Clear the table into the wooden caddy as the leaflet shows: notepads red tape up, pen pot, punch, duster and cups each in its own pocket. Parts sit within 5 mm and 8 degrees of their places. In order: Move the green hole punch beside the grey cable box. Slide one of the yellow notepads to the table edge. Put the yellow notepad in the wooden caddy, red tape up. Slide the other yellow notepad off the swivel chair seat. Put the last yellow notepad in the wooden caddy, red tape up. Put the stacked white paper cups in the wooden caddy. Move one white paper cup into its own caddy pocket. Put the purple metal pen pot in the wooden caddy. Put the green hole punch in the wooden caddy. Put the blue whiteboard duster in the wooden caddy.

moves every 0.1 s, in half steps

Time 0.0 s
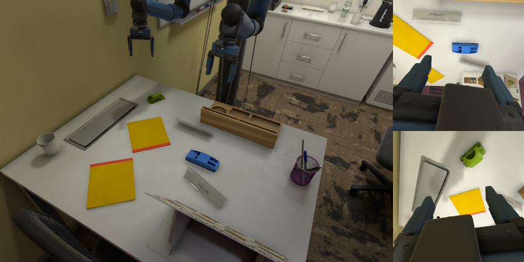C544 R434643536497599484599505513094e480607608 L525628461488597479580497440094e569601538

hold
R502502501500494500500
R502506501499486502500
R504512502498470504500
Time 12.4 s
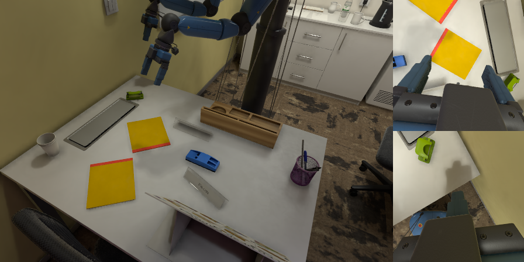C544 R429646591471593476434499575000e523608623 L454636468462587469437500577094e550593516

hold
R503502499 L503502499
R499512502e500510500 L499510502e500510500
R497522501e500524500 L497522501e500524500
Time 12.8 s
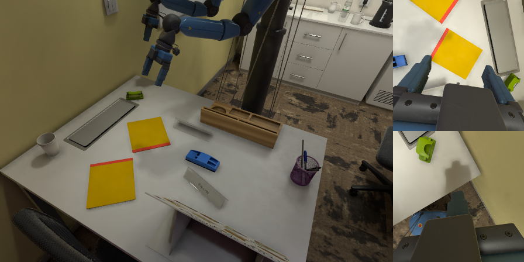C544 R430647590471593476434499575000e523609623 L455637467461587469437500577094e551594516

R497530501e498534499 L497532501e500534500
R500538500e500538500 L500538500e500538500
R501546498e502540501 L501546498e500540500
R503548499e502540501 L503548499e500540500
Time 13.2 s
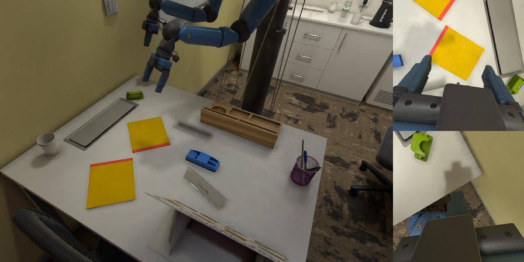C544 R429656590471593476434499575000e523617623 L454646467462587469437500577094e550602516

R502542501e502540501 L502542501e500540500
R499540502e500540500 L499538502e500540500
R499540502e500540500 L499538502e500540500
R500540500e500540500 L500540500e500540500
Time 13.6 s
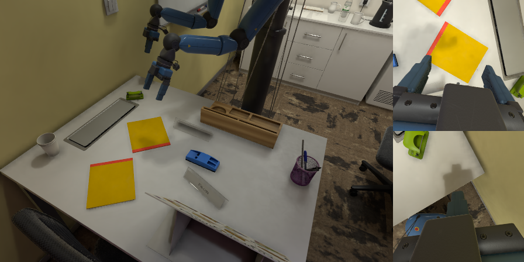C544 R430666590471593476434499575000e523626623 L454655467461587469437500577094e551612516

R501538498e500540500 L500538500e500540500
R501538498e500540500 L501538498e500540500
R502540501e500540500 L502540501e500540500
R502538501e500540500 L502538501e500540500
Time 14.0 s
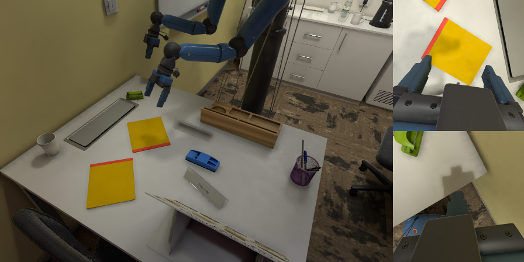C544 R430675590471593476434499575000e523635623 L455665467462587469437500577094e551621516

R500538500e500540500 L500538500e500540500
R500538500e500540500 L500540500e500540500
R500538500e500540500 L500540500e500540500
R500540500e500540500 L500540500e500540500
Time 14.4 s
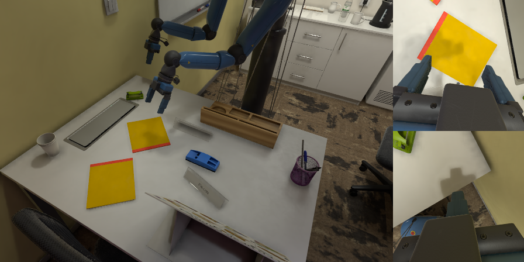C544 R430684590471593476434499575000e523644623 L454674467462587469437500577094e551630516

R500538500e500540500 L500536500e500540500
R500538500e500540500 L500538500e500540500
R500540500e500540500 L500540500e500540500
R502538501e500540500 L500538500e500540500
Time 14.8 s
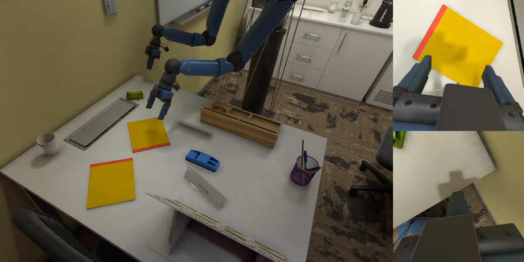C544 R430693590471593476434499575000e523653623 L454683467461587469437500577094e551639516

R502532501e500540500 L502532501e500540500
R500522500e498536499 L502522501e500536500
R500512500e498522499 L500512500e500522500
hold
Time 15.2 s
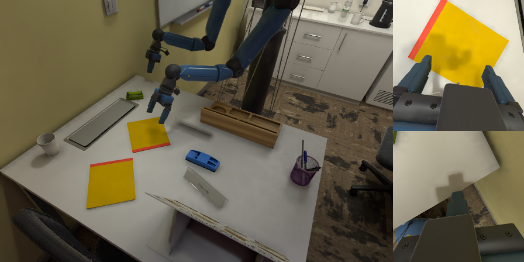C544 R430698590471593476434499575000e523661623 L454688467461587469437500577094e550646516

hold
hold
hold
R506498501494508495540
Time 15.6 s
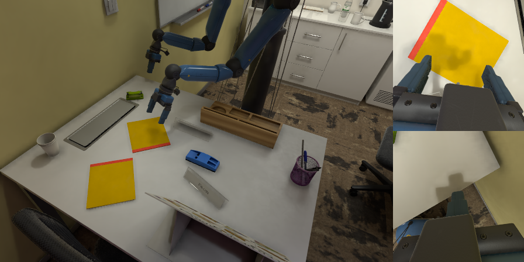C544 R430698590471593476434499575000e523661623 L454688467461587469437500577094e550646516

R515494501487520487540
R527490500478536476540
R537486498472550466540
R541482498470556458540
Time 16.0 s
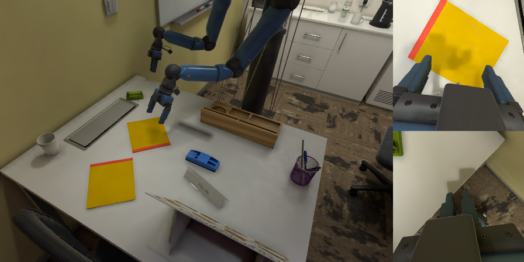C544 R437696590482592466463526589023e523661624 L454688467462587469437500577094e550646516

R541484498470556456529
R542486496472556453500
R542488496473556451500
R542492496476556450500
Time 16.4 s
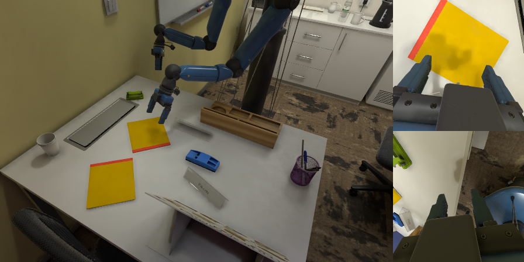C544 R446692589496587451517549585045e525661626 L454688467462587469437500577094e550646516

R542496496477556448500
R540498495478554446500
R538500495480552445500
R538504495481552444500
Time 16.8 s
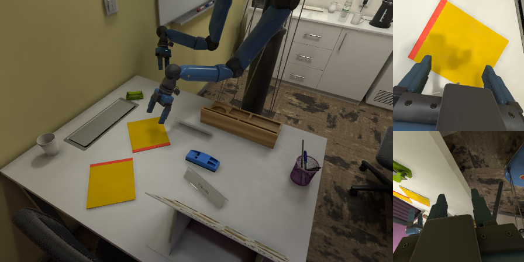C544 R455692588507577436569543559045e529662628 L454688467461587469437500577094e550646516

R536504495481550444500
R534502495482550442500
R531502495481548439500
R531504495482546437500
